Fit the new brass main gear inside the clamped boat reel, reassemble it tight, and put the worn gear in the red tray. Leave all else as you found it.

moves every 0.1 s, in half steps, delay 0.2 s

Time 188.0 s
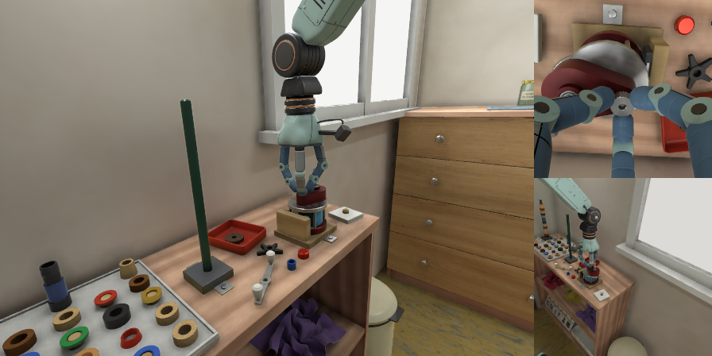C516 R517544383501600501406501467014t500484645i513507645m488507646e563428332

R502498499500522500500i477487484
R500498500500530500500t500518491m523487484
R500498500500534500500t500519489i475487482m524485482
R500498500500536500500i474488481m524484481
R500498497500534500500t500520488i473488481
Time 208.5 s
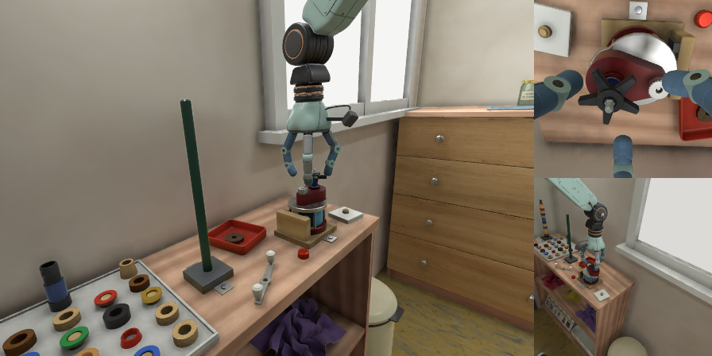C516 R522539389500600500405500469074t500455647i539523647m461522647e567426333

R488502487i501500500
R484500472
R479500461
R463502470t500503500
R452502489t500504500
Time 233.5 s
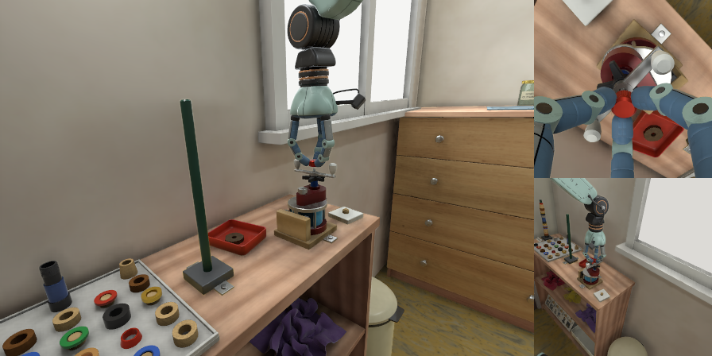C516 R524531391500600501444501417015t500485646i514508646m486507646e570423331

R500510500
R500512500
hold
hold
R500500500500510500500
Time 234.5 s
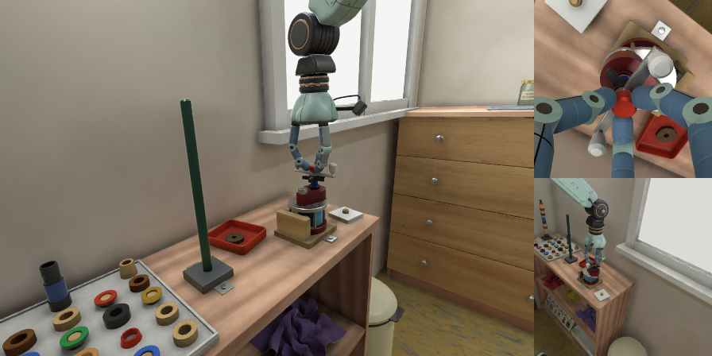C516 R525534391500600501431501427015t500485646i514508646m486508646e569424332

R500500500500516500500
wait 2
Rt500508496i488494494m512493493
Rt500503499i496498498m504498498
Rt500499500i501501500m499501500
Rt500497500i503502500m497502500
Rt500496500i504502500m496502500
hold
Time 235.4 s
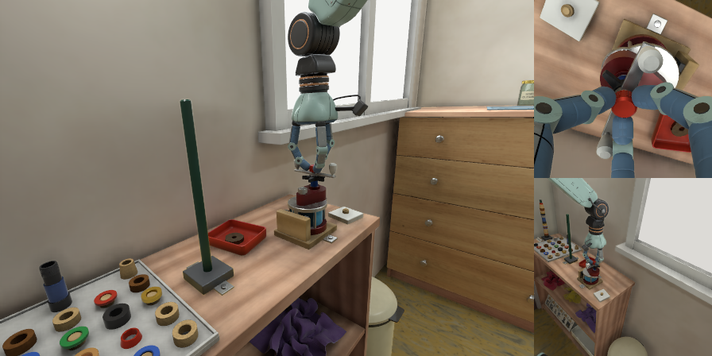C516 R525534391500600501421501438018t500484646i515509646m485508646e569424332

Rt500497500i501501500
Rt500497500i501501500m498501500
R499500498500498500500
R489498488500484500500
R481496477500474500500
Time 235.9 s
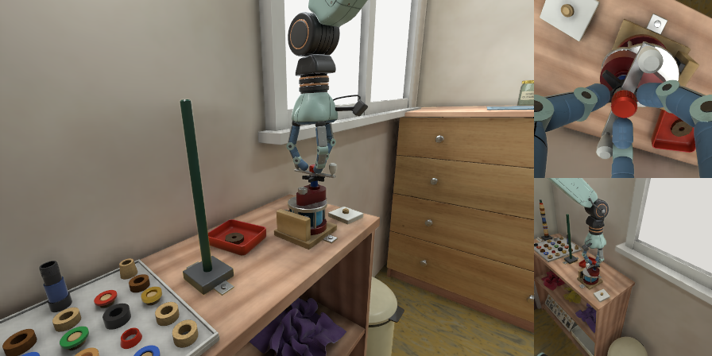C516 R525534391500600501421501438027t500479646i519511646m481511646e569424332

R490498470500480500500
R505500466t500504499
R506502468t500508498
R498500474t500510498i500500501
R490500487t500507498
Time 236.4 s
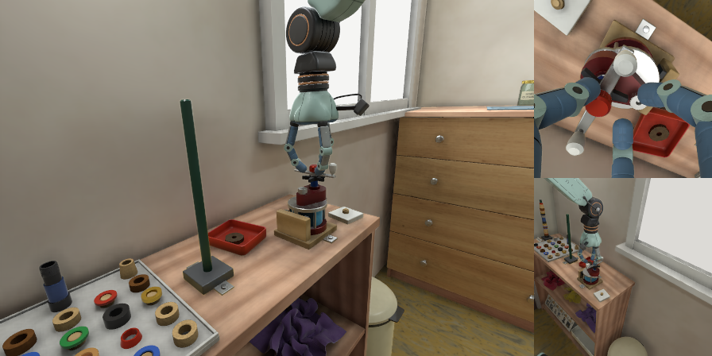C516 R524534384500600501431501428032t500472648i519511646m481511646e569423329

R486500501t500501499
R481500512t500498500
R478502521t500497501
R478500534
R484500539t500492503
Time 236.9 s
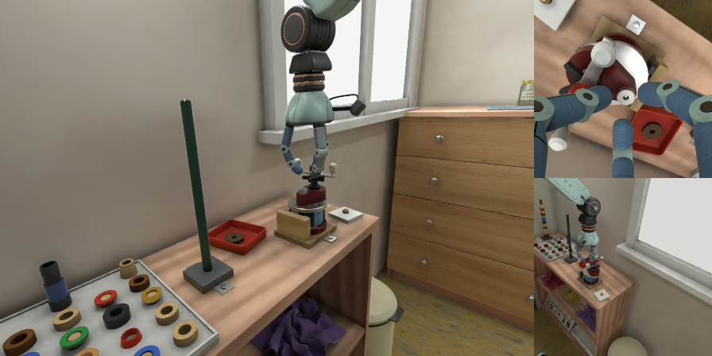C516 R520534383500600501430501428026t500483644i519511647m481511646e569423328

R495502534t500490504
R502504523t500489504
R508502511t500494502
R513500500t500501500
R519500488t500503499
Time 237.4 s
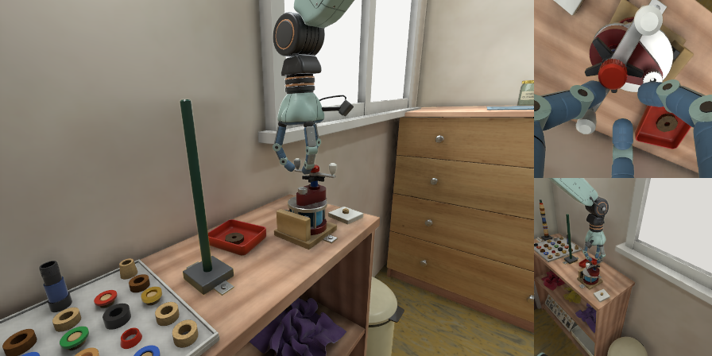C516 R518534390500600501430501428031t500475648i519511647m481511646e566427333

R522500479
R522500469t500503499
R517500462t500507498
R508500467t500510497
R499500476t500511497
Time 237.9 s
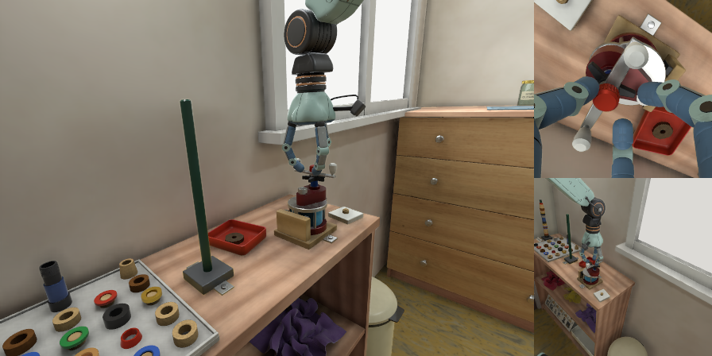C516 R523534386500600501431501428034t500470649i519511647m481511646e569424330

R490500487t500507497
R484500499t500501500
R481500512t500497501
R479502523
R479500533t500495502
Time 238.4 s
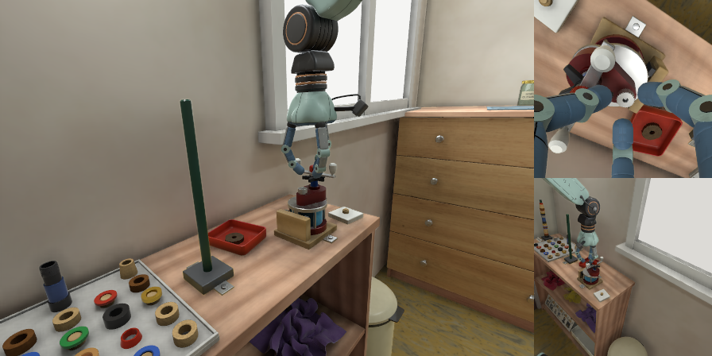C516 R521534382500600501430501428027t500481645i519511647m481511646e569422328

R485500536t500492503
R492504533t500490504
R502504526t500488504
R510502513t500493502
R513500500t500501500
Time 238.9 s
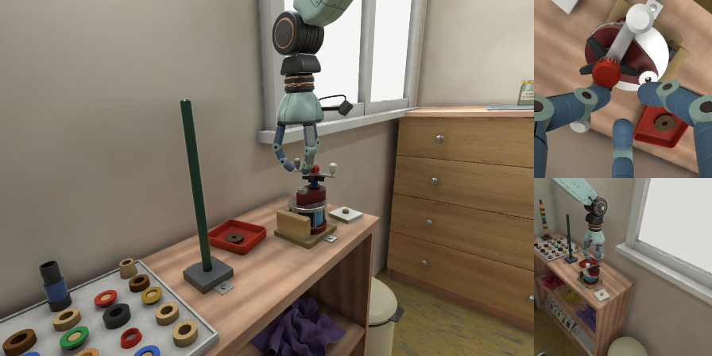C516 R517534390500600501430501428029t500477647i519511647m481511646e566426332

R518500487t500503499
R522500479t500503499
R522500469t500503499
R517500462t500507498
R509500466t500510497
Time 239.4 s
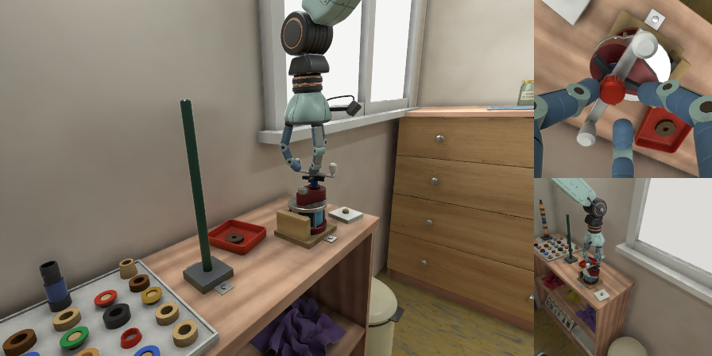C516 R522534388500600501431501428033t500471648i519511647m481511646e568425332

R498500474t500511497
R490502487t500507498
R486500501t500501500
R482500513t500497501
R478502521
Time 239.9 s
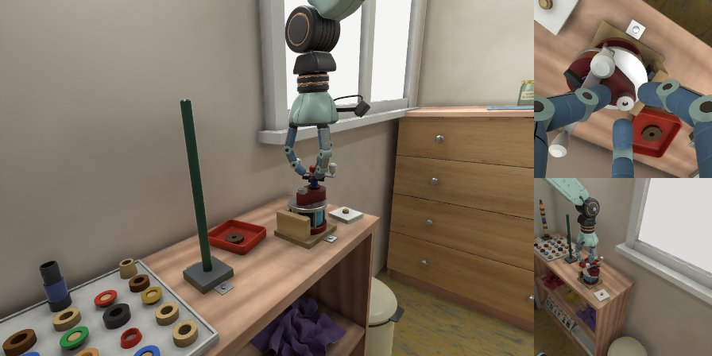C516 R522534382500600501430501428027t500481646i519511647m481511646e570422328

R478500531t500495502
R483500538t500492503
R493502535t500490503
R502502526t500488504
R502502513
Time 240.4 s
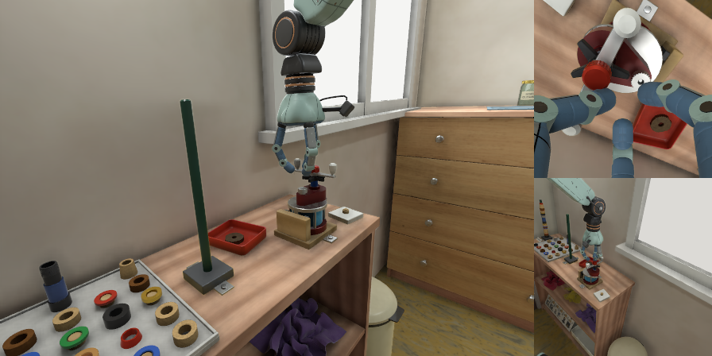C516 R517534388500600501430501428026t500482645i519511647m481511646e566426332

Rt500501500
hold
Rt500503499
Rt500502499
R507498500
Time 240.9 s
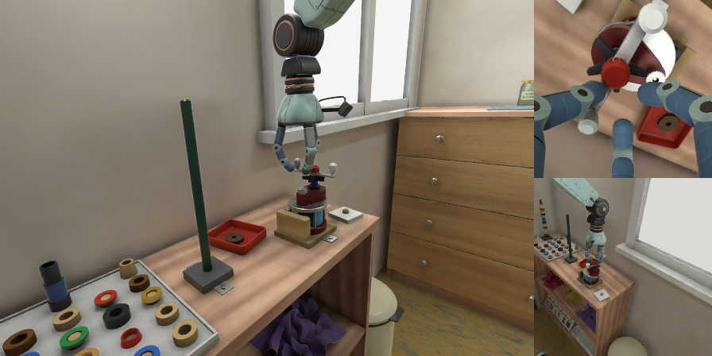C516 R518534391500600501430501428030t500476647i519511647m481511646e566427334

R515498496
R520498487
R521500477
R521502467
R517502462t500506499
R508500467t500510498
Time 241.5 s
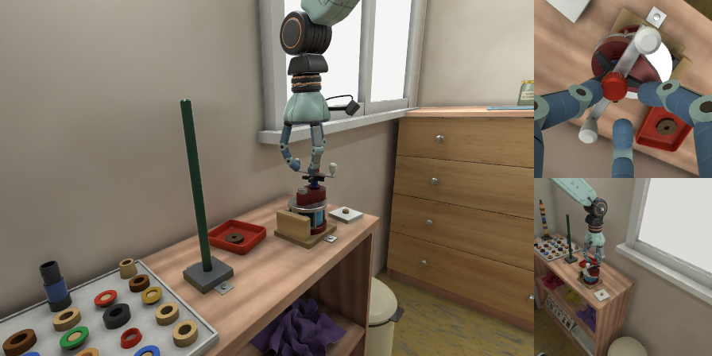C516 R521534389500600501431501428032t500472648i519511647m481511646e568425331

R499500476t500510497
R490502487t500507498
R484500499t500501499
R481500512t500498501
R479500523t500497501
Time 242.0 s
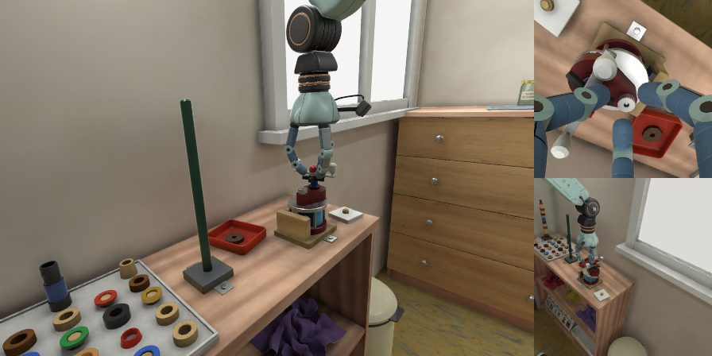C516 R523534382500600501430501428027t500480646i519511647m481511646e570422328

R478500531t500495502
R483500538t500492503
R494502532t500490503
R502504526t500489504
R510502513
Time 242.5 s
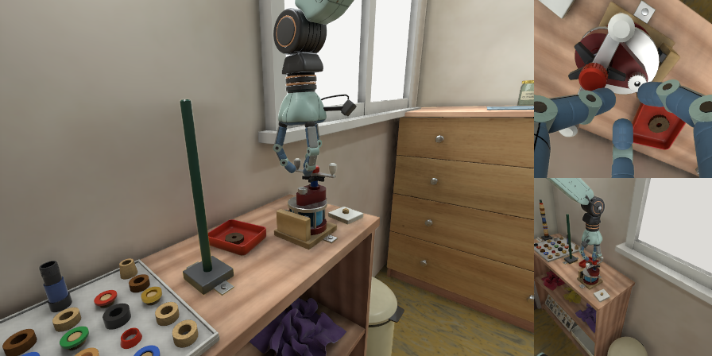C516 R517534387500600501430501428025t500484644i519511647m481511646e566425331

R513500500t500501500
R518498487t500503499
R522500479
R522500469t500503499
R517500462t500507498
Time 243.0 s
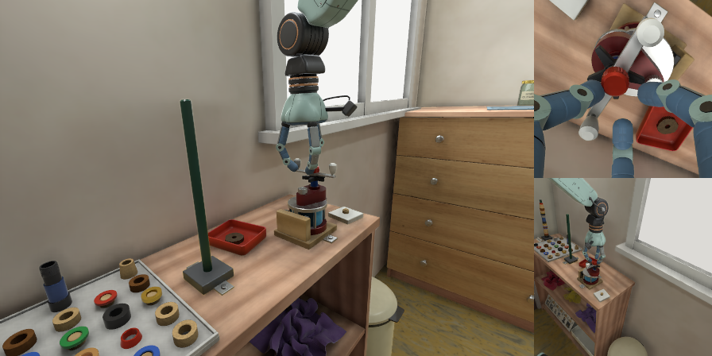C516 R520534390500600501430501428031t500474648i519511647m481511646e567425332

R508500467t500510497
R499500476t500511497
R490502487t500507497
R484500499t500501500
R481500512t500497501
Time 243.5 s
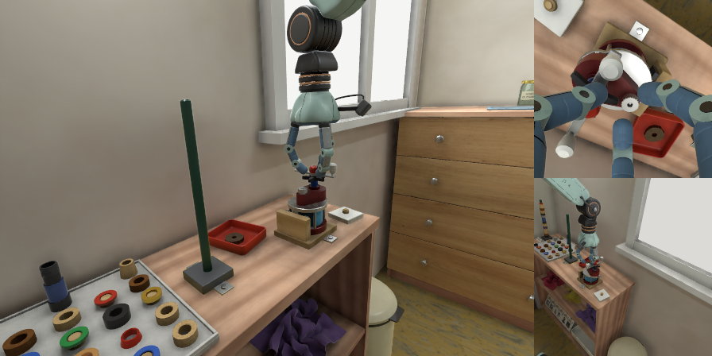C516 R523534382500600501430501428028t500479646i519511647m481511646e570422328

R479500523
R478500531t500495502
R485500536t500492503
R494502532t500490503
R502504526t500489504
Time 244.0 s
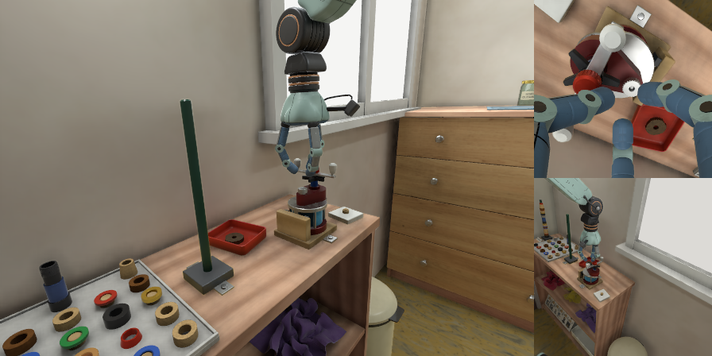C516 R518534385500600501430501428025t500484644i519511647m481511646e567425330

R508502511t500493502
R513500500t500501500
R519498488t500503499
R522500479
R520500470t500503499
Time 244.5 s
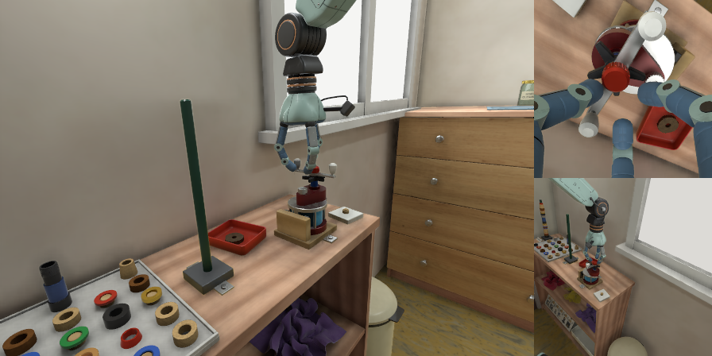C516 R519534390500600501430501428032t500474648i519511647m481511646e567426333

R517500462t500507498
R508500464t500510497
R499500476t500511497
R490502490t500507498
R484500499t500500501
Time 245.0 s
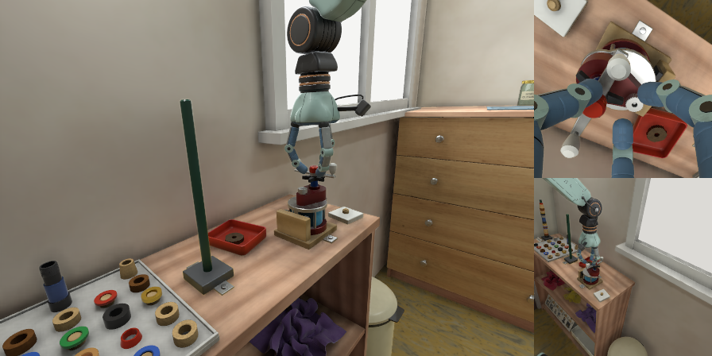C516 R524534383500600501430501428030t500475647i519511647m481511646e570422328

R481500512t500497501
R479500523
R478500534t500496501
R483500538t500492502
R494502532t500490503
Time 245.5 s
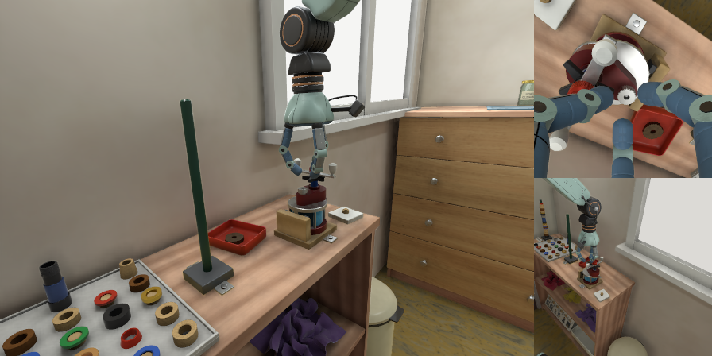C516 R520534383500600501430501428025t500484645i519511647m481511646e568424329

R501502524t500489504
R502502513t500493502
Rt500500501
Rt500503499
Rt500504499
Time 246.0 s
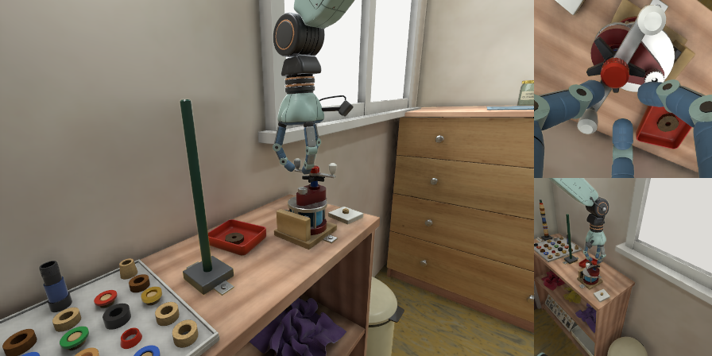C516 R518534391500600501430501428031t500474648i519511647m481511646e566427333

hold
R506500498
R512500496
R519500488
R522500479
